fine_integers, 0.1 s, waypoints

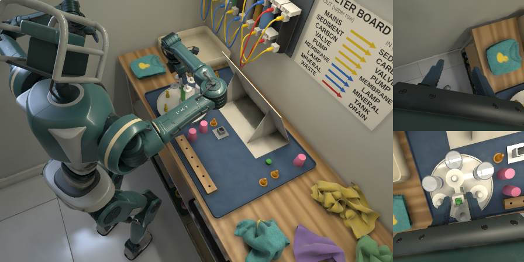R 509 -70 1037, 23 -12 -97, -43 -90 1, 33. L 398 391 1091, 35 24 -91, 57 -82 0, 59. Base. Camera -227 -614 1877, 51 31 -80, 58 -81 6
50894,-6955,103707,29724,-6727,3861,3301,39829,39072,109067,-28107,-8849,-6216,5870,0,0,0

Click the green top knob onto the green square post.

49350,-7959,106608,29694,-6888,3969,3301,39879,39039,109088,-28109,-8849,-6222,5924,11,-23,-4
